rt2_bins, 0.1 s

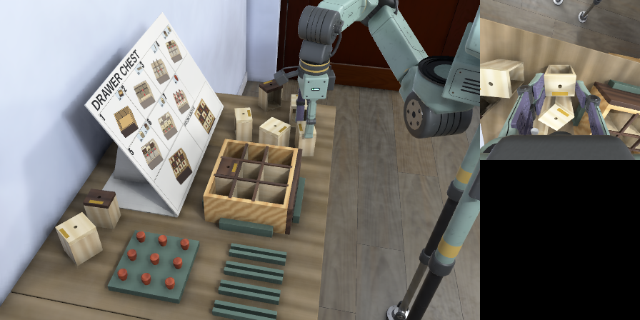R 490 105 81, 0 0 -100, -51 86 0, 51. Base. Camera 211 954 720, 36 -67 -65, -88 -48 0

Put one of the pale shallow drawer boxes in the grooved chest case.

0 128 128 133 128 128 128 168 128 128 128
